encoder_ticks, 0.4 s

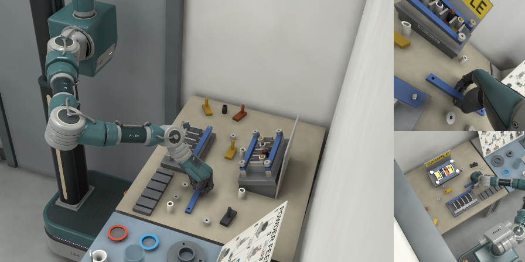R joints 80 61 -100 102 46 -49 62, 582 -245 19, 0 0 -100, 100 -1 0, 13, tips 15 34 124, 23 62 125, 7 62 125, -10 42 56, -22 41 51. Torso joints 632. Base. Camera 909 -1338 1170, -24 74 -63, 94 34 5
2953,2738,908,3214,2574,1488,2750,13,15,34,124,23,62,125,7,62,125,-10,42,56,-22,41,51,632,0,0,2048

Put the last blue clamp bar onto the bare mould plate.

2961,2742,913,3220,2585,1478,2743,0,17,55,116,22,52,122,6,51,120,-10,42,56,-21,41,52,632,0,0,2048
